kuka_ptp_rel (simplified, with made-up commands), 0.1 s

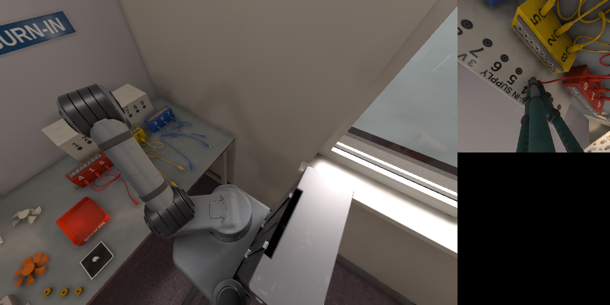R joints -40 54 33 112 144 24 -76, 756 14 153, 80 -2 -60, -60 1 -80, 14. Torso joints 703. Base. Camera -19 110 727, 33 -47 -82, -82 -58 0

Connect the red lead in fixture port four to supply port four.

PTP_REL {A1 0.06, A2 -0.17, A3 0.14, A4 -0.28, A5 0.08, A6 -0.19, A7 0.10}
GRIP(0.0)
